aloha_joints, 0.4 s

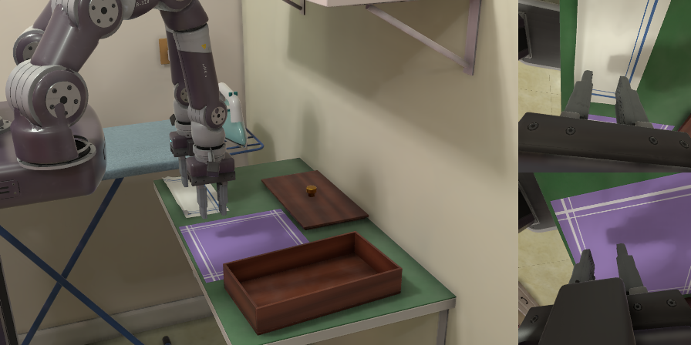R joints -25 37 33 101 1 10 -66, 363 -45 65, -1 0 -100, 100 0 -1, 33. L joints -10 41 24 113 0 3 -81, 363 138 63, -1 0 -100, 100 0 -1, 33. Torso joints 816. Base. Camera 72 -1252 672, 29 87 -39, 94 -33 -3
[-0.169, 0.713, 0.414, 1.973, 0.002, 0.049, -1.409, 0.35, -0.441, 0.639, 0.578, 1.754, 0.018, 0.178, -1.146, 0.35, 0.816, 0.000, 0.000, 0.000]

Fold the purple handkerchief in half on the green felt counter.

[-0.342, 0.771, 0.368, 1.842, -0.035, 0.165, -1.198, 0.38, -0.244, 0.640, 0.580, 1.747, 0.012, 0.185, -1.337, 0.38, 0.816, 0.000, 0.000, 0.000]
